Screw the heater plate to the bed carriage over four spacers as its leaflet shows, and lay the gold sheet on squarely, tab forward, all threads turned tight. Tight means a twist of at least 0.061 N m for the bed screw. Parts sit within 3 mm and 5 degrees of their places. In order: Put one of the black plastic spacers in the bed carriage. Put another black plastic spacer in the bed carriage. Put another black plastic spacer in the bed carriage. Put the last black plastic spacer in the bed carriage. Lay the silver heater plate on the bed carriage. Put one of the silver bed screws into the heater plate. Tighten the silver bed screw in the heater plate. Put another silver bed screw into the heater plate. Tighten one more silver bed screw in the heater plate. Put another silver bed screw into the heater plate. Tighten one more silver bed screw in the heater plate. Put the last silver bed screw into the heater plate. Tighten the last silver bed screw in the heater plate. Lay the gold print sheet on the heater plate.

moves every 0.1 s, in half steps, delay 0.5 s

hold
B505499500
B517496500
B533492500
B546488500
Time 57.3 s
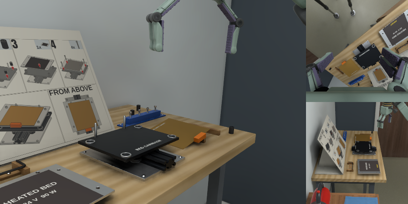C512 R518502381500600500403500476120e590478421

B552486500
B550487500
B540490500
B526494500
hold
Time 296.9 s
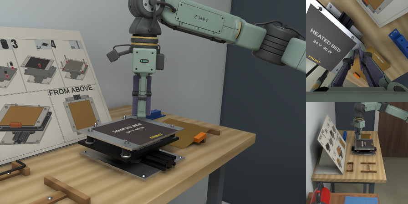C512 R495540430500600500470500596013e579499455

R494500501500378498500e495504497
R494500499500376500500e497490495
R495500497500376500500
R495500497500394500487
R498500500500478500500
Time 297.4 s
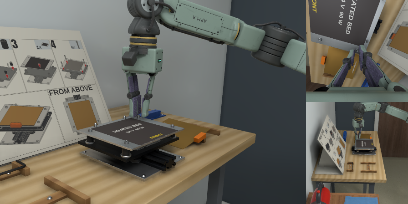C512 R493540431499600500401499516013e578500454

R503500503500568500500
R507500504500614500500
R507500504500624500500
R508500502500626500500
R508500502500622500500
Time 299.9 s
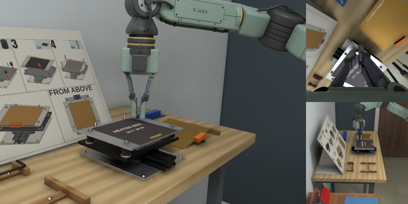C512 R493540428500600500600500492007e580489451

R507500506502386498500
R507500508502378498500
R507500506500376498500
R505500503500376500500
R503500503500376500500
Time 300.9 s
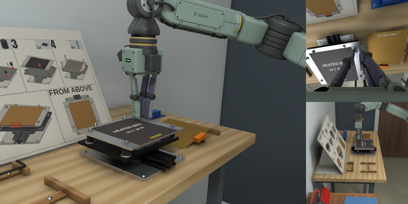C512 R494540429499600500557500582013e580495454

R497500503500378500500
R495500503500378500500e497496497
R493502503502380498500
R493500503502376500500
R494500501500376500500
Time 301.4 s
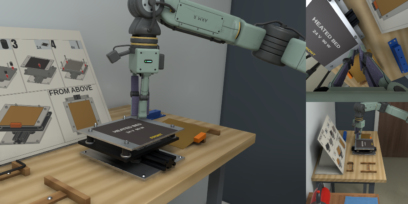C512 R495540431500600500441500581013e580499455

R494500499500376500500e495504497
R495500497500378498500e499488494
R495500497502386498500
R497498497500426500500
R500502498500474500500
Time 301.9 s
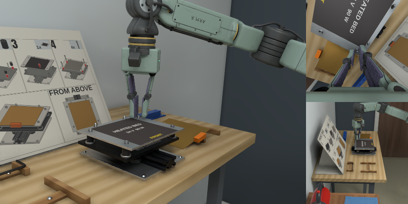C512 R493540431500600500400500493013e578500454

R502500500500496500500
R500500500
hold
R500500500500508500487
R502500502500550500500
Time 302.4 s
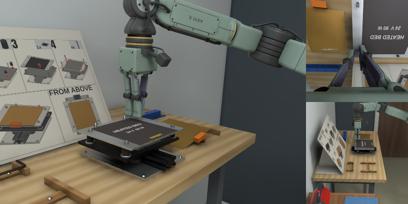C512 R492540431500600500442500419013e577499453

R503500505500594500500
R507500506500618500500
R507500506500622500500
R507500504500624500500
R508500502502624500500
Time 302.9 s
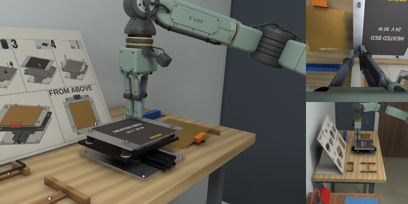C512 R492540430500600500431500427008e577499453

R508500502502626500500
R506500499500624500500
R504500499500622500500
R504500499500622500500
R502500498500622500500
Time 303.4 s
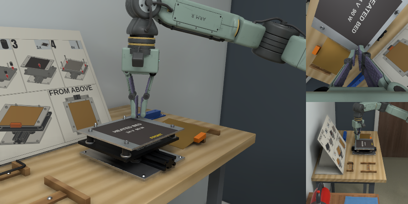C512 R494540431500600500404500527007e580495454

R503500497500624500500e503486495
R500500498502624500500e499494496
R498500498500620500500
R498500500500592500500
R500500502500560500500
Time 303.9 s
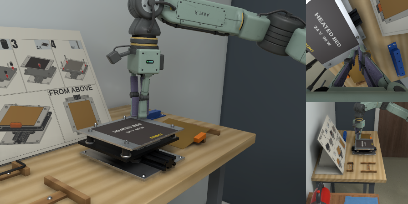C512 R495540430500600500483500599007e582490453

R500500502502546500500e497510503
R500500502502542500500
R500500502500542500500e496508501
R500500502500548500500
R497500503500574500500
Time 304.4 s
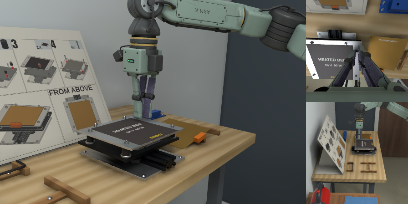C512 R494540428500600499566501575007e582487451

R495500503500604500500e495500497
R495500503500620500500
R495500505500610500510e497494495
R499500504502526500506
R505500503502432498500
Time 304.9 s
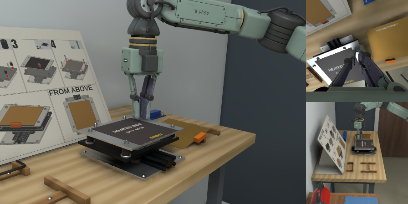C512 R494540428500600499593501537007e581488451

R506500499500386498500
R506500501500378500500
R505500503500378500500
R505500505500376500500
R503502505500376498500
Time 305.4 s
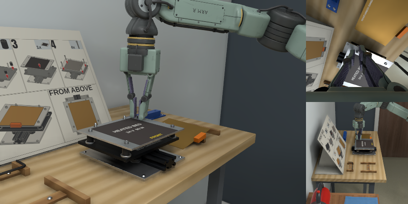C512 R493540428500600500600500496013e580489451

R503500505500376500500
R501500504500378500500
R501500506500378500500
R497502505502378500500
R497500505502376500500
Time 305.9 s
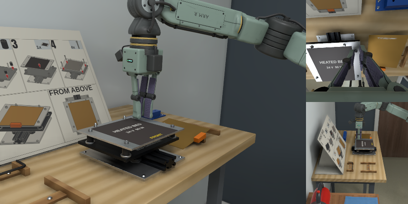C512 R495540429500600500537500593013e580494454

R497500503500376498500
R495500503500378498500
R493500503500380500500e495492495
R493500503500378500500
R494498501502380500500
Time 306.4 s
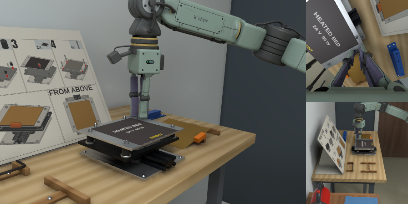C512 R494540431499600500432499573013e580499455

R494502499500378500500
R495500497500376498500
R497500497500392498487e497486493
R498500498500478500500
R503500503500568502500
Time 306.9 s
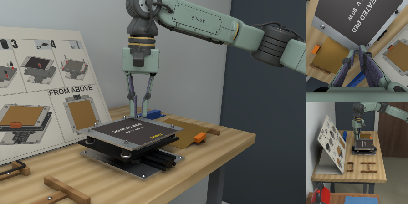C512 R493540431500600500402500482013e578500454

R507500504500614502500
R507500504500624500500
R507500504500624498500
R508500502500626500500
R506500499500622500500
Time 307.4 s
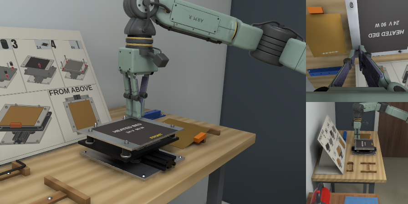C512 R492540431500600500418499442008e578498453

R506500499500622500500
R504500499500624500500
R505500497500624500500
R503500497500624500500
R500500498500616500500e498496498
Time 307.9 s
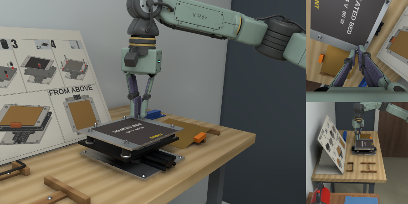C512 R494540431499600500412500548007e581493453

R500500498500592500500
R500500500500560500500
R500500502502546500500
R500500502502542500500
R500500502502540500500e498506502
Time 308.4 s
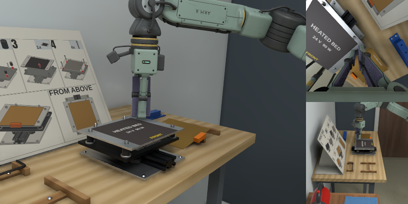C512 R495540429500600500504500600007e582489452

R500500502500546500500e493516505
R498500502500574500500
R496500501500598500500
R498500502502584500500e497492495
R497500503502560500500e496508501
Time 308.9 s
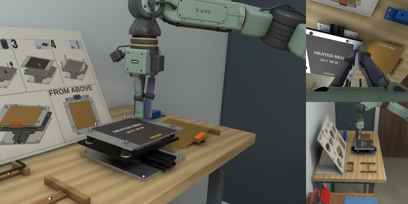C512 R495540428499600500548500588007e582488452

R499500504500546500500e495516505
R499500504500542500500
R499500504500540500500
R499500504502546500500
R497500505502574500500
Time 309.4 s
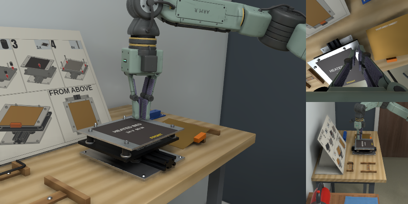C512 R494540428500600500592500539007e581488451

R497500505500588500510e494510501
R501500506500520500506
R503500503500432498500
R506500499502386498500
R506500499502378500500
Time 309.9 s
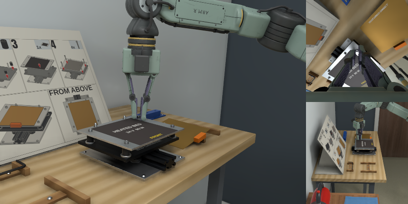C512 R493540428499600500600501492007e581487451

R505500503500376500500
R505500503500378498500
R503500503500380498500
R503500505500378500500
R501500506500378500500
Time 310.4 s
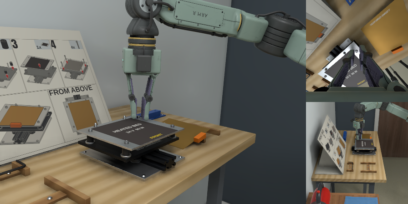C512 R494540428500600500592500540013e580493453

R499502506500378500500
R497500505500378498500e495524503
R497500505500378498500
R497500503500378500500e500494498
R495500503500376500500
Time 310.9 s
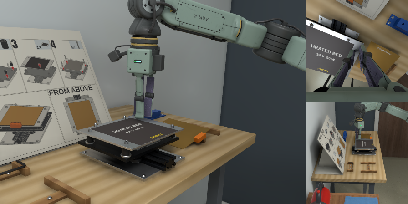C512 R495540430500600500504500600013e580497455

R495498503502376500500
R494502501500378500500
R494502501500380498500
R494500499500378498500e497486493
R495500497500378500500
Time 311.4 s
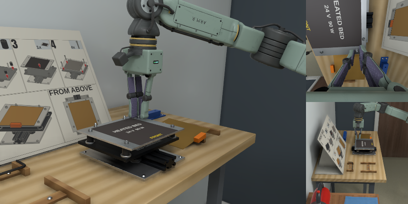C512 R494540431500600500412500547013e579499454

R497498497500386500500
R497500497500426500500
R498500500
hold
hold
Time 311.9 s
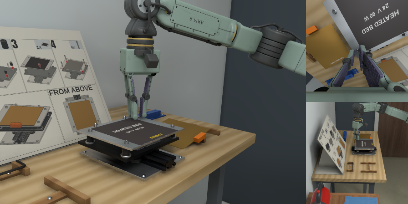C512 R492540431500600500419500441013e578499453

R502500502500550500487
R503500503500600500500
R505500503500620500500
R507500504500622500500
R508500502500622500500
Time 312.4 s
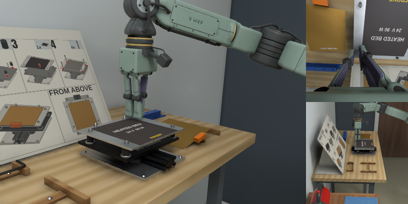C512 R492540431500600500439500420013e577500453

R508500500500622500500
R506500499500624500500
R506500499500622500500
R505500497500622500500
R503500497500624500500
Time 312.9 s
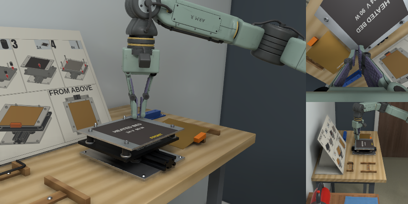C512 R493540431500600500402500517007e579497454

R501500496500622500500
R501500496500624500500
R498500498502622500500e501488494
R498500498502618500500e500498498
R498500500502590500500
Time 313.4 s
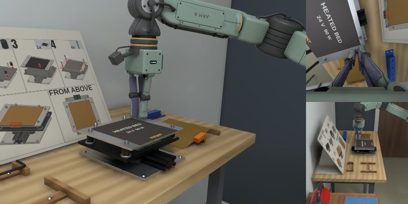C512 R495540430500600500462500592007e581492453

R498500502500562500500
R497500503500544500500
R497500503502542500500
R499500504502540500500e500502500
R499500504502546500500e497514505
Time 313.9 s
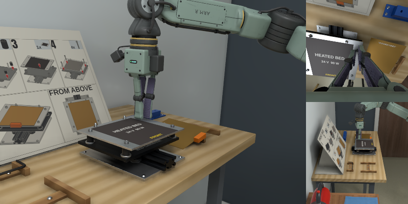C512 R495540428500600500559500581007e581489452

R497500503500574500500
R495500503500598500500
R497500505502586500500e499490494
R499500506502560500500e498508502
R499500506502544500500e497516505
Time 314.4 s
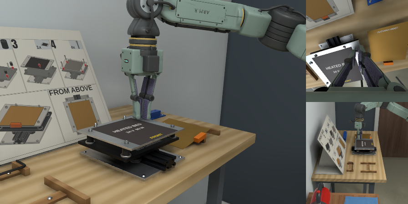C512 R494540428500600500586500550007e581489452

R499500506500540500500
R499500506500540500500
R501500506502532500510
R502500509502482498506
R506500511502428498500
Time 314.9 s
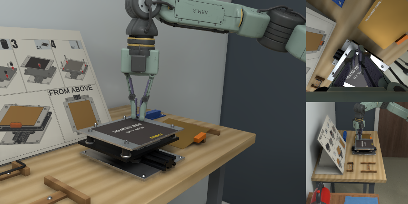C512 R493540428500600500599500484007e580489451

R503502507500400500500
R501500504500396500500
R497500505500394500500
R495500505500394500500
R495502503502394498500
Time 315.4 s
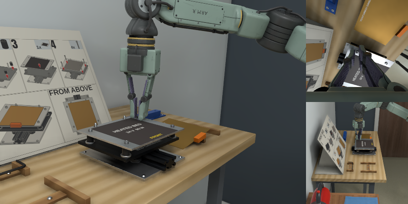C512 R493540429500600500600500500013e580490452

R494500501502396500500
R495500497500396500500
R497500497500396500500
R497500495500394500500
R499500494500412500487
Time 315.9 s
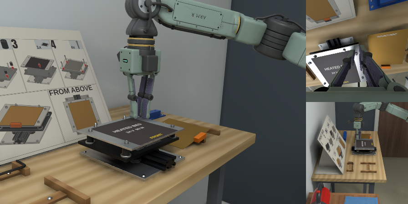C512 R493540430500600500564500576013e579494453

R500500498500488500500
R499500504500572500500
R500500508500614500500e502490498
R502500511500622500500e502488498
R502500509500624500500e506486499
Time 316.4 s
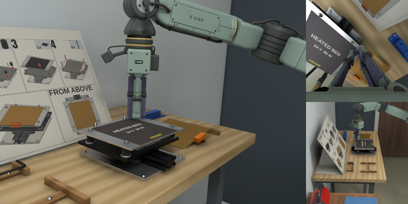C512 R492540429500600500476500597011e577498453

R504500509502626500500
R507500508502626500500
R507500508500626500500
R507500506500624500500
R507500506500606500510
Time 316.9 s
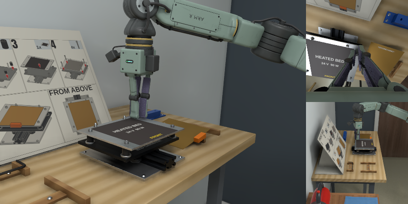C512 R492540430500600499561501579007e578495453

R503500505502524498506
R497500505502434498500
R492500498500386498500
R495500497500380500500
R495500497500378500500
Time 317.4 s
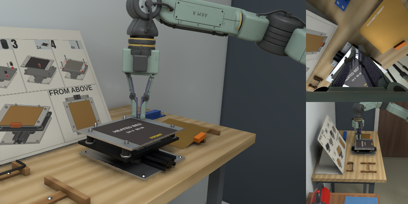C512 R493540431499600499599501483007e581490452

R495500497500378500500
R495500495502378500500
R498502491502376500500
R500500492500378498500
R501500494500396498487
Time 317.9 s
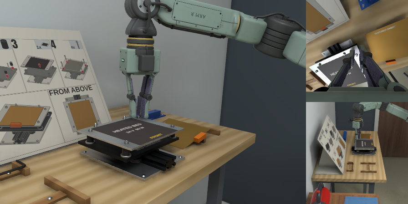C512 R492540431500600500577500564013e579494452

R500500500500478500500
R501500504500568500500e502498500
R500500510500616500500
R502500511500620500500
R502500509502600500500
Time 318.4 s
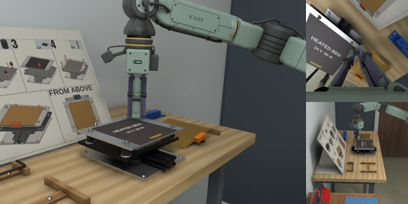C512 R492540429500600500480500598011e577498452

R503500507502580500500
R503500507502568500500
R503500507500568500500
R503500507500566500500
R503500507502564500500
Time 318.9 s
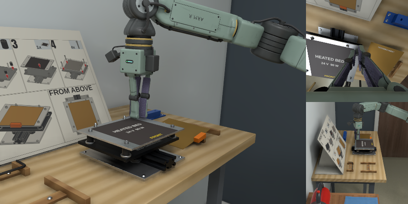C512 R492540430500600500556500583007e578495452

R503500507502548500500
R500500500500496500500
hold
hold
hold
